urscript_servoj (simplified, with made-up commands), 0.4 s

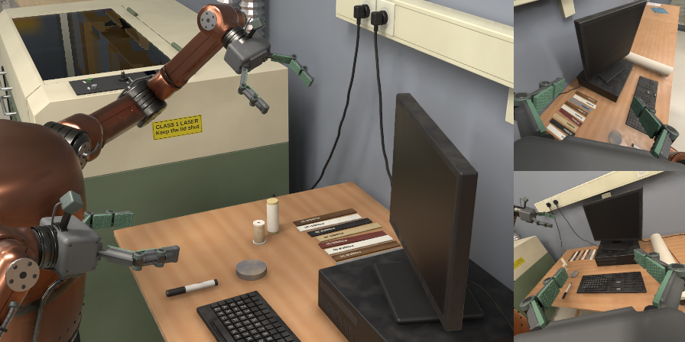R joints 35 59 11 136 -91 60 7, 472 -103 402, 54 81 -25, 83 -56 -2, 138. L joints -2 84 53 97 -77 80 -28, 534 508 450, 77 -28 -58, -47 -86 -21, 138. Torso joints 264. Camera 983 -1059 994, -29 86 -41, 95 31 -3
right: servoj([0.6056, 1.0237, 0.2000, 2.3776, -1.5812, 1.0533, 0.1145])
right: rq_move(0)
left: servoj([-0.0278, 1.4633, 0.9225, 1.6886, -1.3415, 1.3898, -0.4939])
left: rq_move(0)
set_torso([0.264])

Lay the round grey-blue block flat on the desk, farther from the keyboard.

right: servoj([0.6073, 1.0219, 0.1563, 2.3372, -1.5811, 1.0457, 0.0973])
left: servoj([-0.0579, 1.3987, 0.8262, 1.7306, -1.3822, 1.3149, -0.5236])
set_torso([0.310])
